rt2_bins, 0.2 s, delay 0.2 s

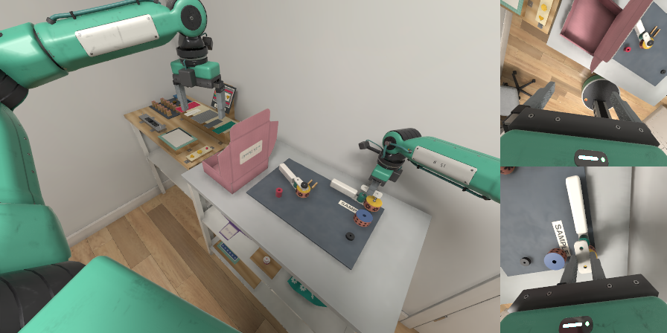R 750 -173 91, -1 0 -100, 94 -34 -1, 24. L 555 363 382, 0 0 -100, 0 -100 0, 110. Base. Camera 133 34 637, 68 30 -67, 40 -92 0

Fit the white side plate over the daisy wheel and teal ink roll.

0 128 128 128 128 129 128 210 128 128 128 128 128 128 0 128 128 128
